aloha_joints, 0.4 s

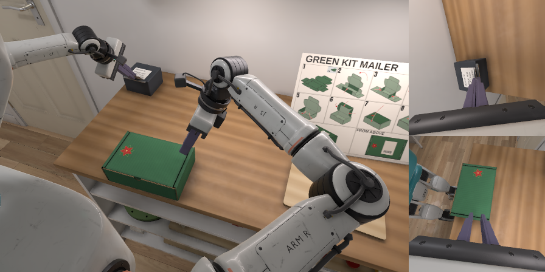R joints 88 42 -79 98 -72 86 -35, 447 -106 126, -11 37 -92, 99 5 -10, 22. L joints 97 31 -103 65 -101 54 -53, 734 234 98, 57 -3 -82, -82 5 -57, 0. Torso joints 289. Base. Camera 57 -288 647, 63 21 -75, 31 -95 0
[1.686, 0.542, -1.806, 1.127, -1.760, 0.938, -0.930, 0.00, 1.543, 0.736, -1.373, 1.711, -1.264, 1.494, -0.611, 0.17, 0.289, 0.000, 0.000, 0.000]

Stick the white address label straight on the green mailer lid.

[1.714, 0.506, -1.778, 1.051, -1.712, 0.985, -0.998, 0.00, 1.543, 0.736, -1.373, 1.713, -1.264, 1.494, -0.610, 0.17, 0.289, 0.000, 0.000, 0.000]
